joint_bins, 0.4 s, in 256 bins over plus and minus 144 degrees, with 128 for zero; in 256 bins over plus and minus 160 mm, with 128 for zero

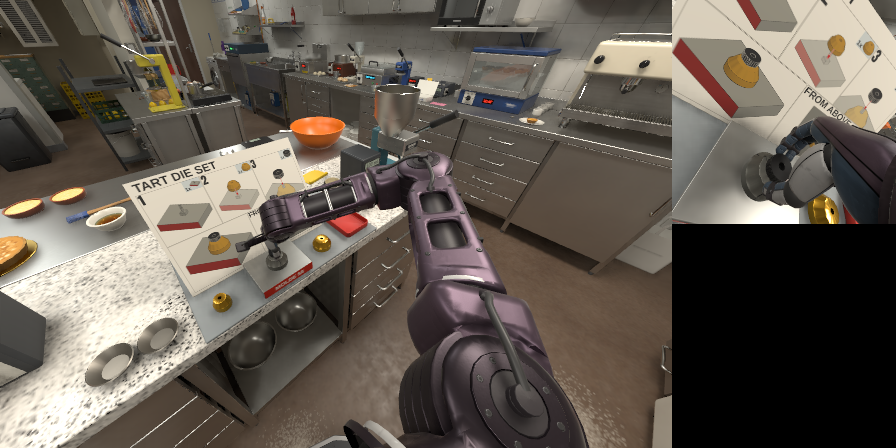R joints 98 56 -110 114 50 -69 85, 520 -218 89, 0 1 -100, 97 -26 0, 33, tips 13 16 104, 20 62 105, 5 62 105, -8 33 54, -18 33 49. Torso joints 684. Base. Head -43 41. Camera 113 -61 533, 56 -51 -65, -68 -74 0

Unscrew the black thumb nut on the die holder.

141 109 108 117 150 120 166 82 127 132 128 128 124 128 128 130 128 127 128 130 128 128 128 127 128 128 128 128 128
